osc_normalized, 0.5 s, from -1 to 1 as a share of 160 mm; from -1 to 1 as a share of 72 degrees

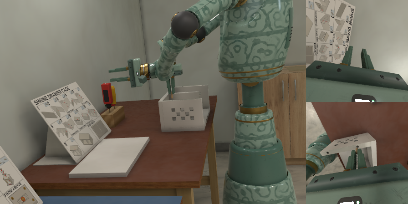R 345 154 991, 1 -1 -100, 99 13 0, 6. L 516 386 1112, 96 27 -1, 1 0 100, 26. Base. Camera -166 1721 1297, 35 -91 -21, -93 -34 -11

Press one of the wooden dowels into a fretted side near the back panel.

[0.015, 0.022, -0.063, 0.000, 0.000, 0.000, 0.99, 0.000, 0.000, 0.000, 0.000, 0.000, 0.000, 0.53, 0.000, 0.000, 0.000]
